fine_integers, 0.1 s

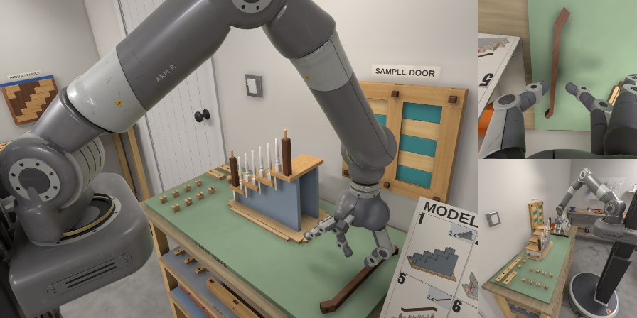R 596 -151 103, 0 3 -100, -21 98 3, 31, tips 0 -29 176, 30 122 159, 0 26 178, -30 122 159. Base. Camera 93 -557 647, 43 81 -41, 86 -50 -11
59553,-15057,10271,-3378,31160,504,3138,0,-2855,17599,3034,12221,15926,0,2613,17836,-3034,12223,15924,0,0,0

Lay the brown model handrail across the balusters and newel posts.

59835,-15880,7974,-2874,31288,-12,3196,0,-2889,17587,3034,12516,15644,0,2663,17829,-3034,12516,15644,3,-1,1
